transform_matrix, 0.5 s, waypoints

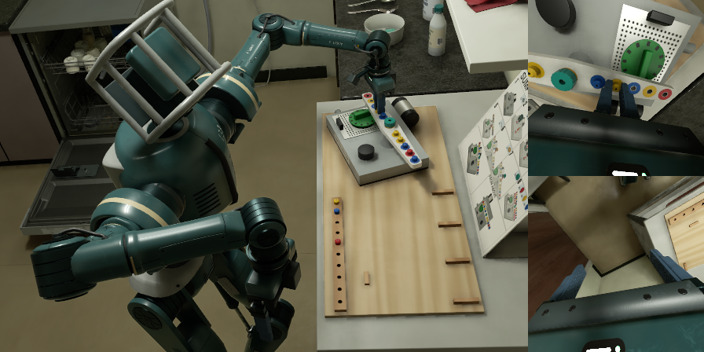R 380 -294 337, 0 0 -100, 0 100 0, 110. L 341 580 123, 1 1 -100, -58 81 0, 13. Base. Camera 709 -885 1236, -35 66 -66, 92 36 -13
right matrix: -1.000 0.000 0.001 0.380 0.000 1.000 0.002 -0.294 -0.001 0.002 -1.000 0.337; gripper: 0.110
left matrix: -0.813 -0.582 0.009 0.341 -0.582 0.813 0.006 0.580 -0.011 0.000 -1.000 0.123; gripper: 0.013
base: 0.000 0.000 0.000

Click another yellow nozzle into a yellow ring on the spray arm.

right matrix: -1.000 0.000 0.000 0.382 0.000 1.000 0.000 -0.292 0.000 0.000 -1.000 0.338
left matrix: -0.815 -0.579 -0.002 0.341 -0.579 0.815 0.003 0.580 0.000 0.004 -1.000 0.126; gripper: 0.028
